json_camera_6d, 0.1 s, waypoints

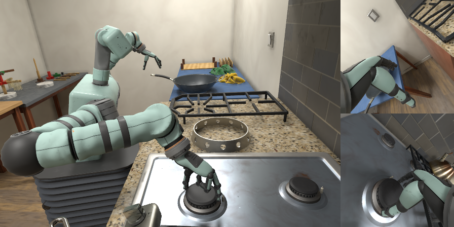R 78 193 564, 7 92 38, 84 15 -53, 51, tips 12 -4 104, 13 82 105, 6 38 53. L -112 -282 1403, 7 92 38, -98 13 -12, 81, tips 13 10 103, 18 -89 104, 3 -90 105. Base. Camera 547, -7 -92 -38
{"right": {"position": [0.078, 0.193, 0.564], "rotation": [0.543, -0.359, 0.759, 0.836, 0.152, -0.527], "gripper": 0.051, "thumb": [0.012, -0.004, 0.104], "index": [0.013, 0.082, 0.105], "middle": [0.006, 0.038, 0.053]}, "left": {"position": [-0.112, -0.282, 1.403], "rotation": [0.158, 0.366, -0.917, -0.985, 0.127, -0.119], "gripper": 0.081, "thumb": [0.013, 0.010, 0.103], "index": [0.018, -0.089, 0.104], "middle": [0.003, -0.090, 0.105]}, "base": [0.000, 0.000, 0.000]}

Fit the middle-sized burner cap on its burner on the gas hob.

{"right": {"position": [0.078, 0.193, 0.564], "rotation": [0.535, -0.362, 0.763, 0.841, 0.148, -0.520], "gripper": 0.056, "thumb": [0.012, -0.007, 0.104], "index": [0.013, 0.085, 0.104], "middle": [0.006, 0.038, 0.053]}, "left": {"position": [-0.112, -0.282, 1.403], "rotation": [0.158, 0.365, -0.917, -0.985, 0.128, -0.118], "gripper": 0.081, "thumb": [0.013, 0.010, 0.103], "index": [0.018, -0.089, 0.104], "middle": [0.003, -0.090, 0.105]}, "base": [0.000, 0.000, 0.000]}
